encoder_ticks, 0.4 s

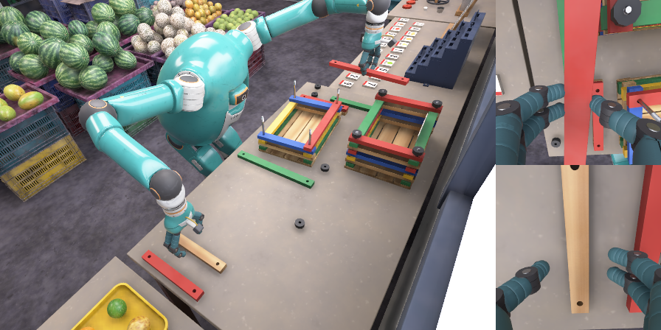R joints 109 131 -98 98 -73 76 -94, 315 -629 850, -1 -1 -100, -14 -99 1, 61, tips 0 -40 145, 12 39 146, -12 39 147. L joints 129 61 -78 72 -76 102 -64, 603 210 990, 0 0 -100, -27 -96 -1, 22, tips 0 19 145, 12 -20 146, -12 -20 146. Torso joints 355. Base. Camera 745 -940 1585, -39 61 -69, 89 45 -10
3286,3534,935,3159,1212,2918,983,61,0,-40,145,12,39,146,-12,39,147,3519,2745,1162,2872,1181,3206,1316,22,0,19,145,12,-20,146,-12,-20,146,355,0,0,2048

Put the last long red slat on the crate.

3286,3534,935,3159,1212,2918,983,61,0,-39,145,12,39,146,-12,38,147,3567,2738,1196,3018,1240,3232,1255,7,0,0,137,12,-4,140,-12,-4,140,355,0,0,2048
